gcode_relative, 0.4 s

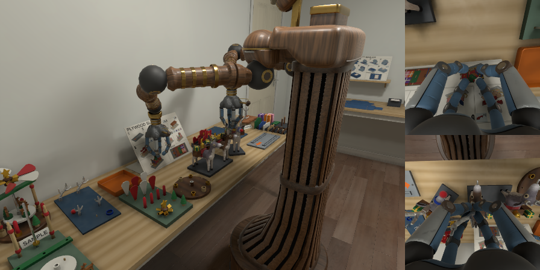R 333 56 254, -1 1 -100, 72 69 0, 12, tips 0 -15 179, 16 0 179, -1 16 179, -16 0 179. L 628 374 112, -1 0 -100, -65 76 0, 34, tips 0 27 178, 27 0 179, 0 -26 178, -26 0 179. Base. Camera -379 1232 711, 58 -73 -35, -79 -61 -2

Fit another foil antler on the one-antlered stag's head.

T1 G91 G1 X-0.2 Y0.4 Z-1.5 A-0.9 B1.4 C2.0 S0.2
T2 G91 G1 X0.0 Y0.0 Z0.0 A0.0 B0.0 C0.0 S34.1
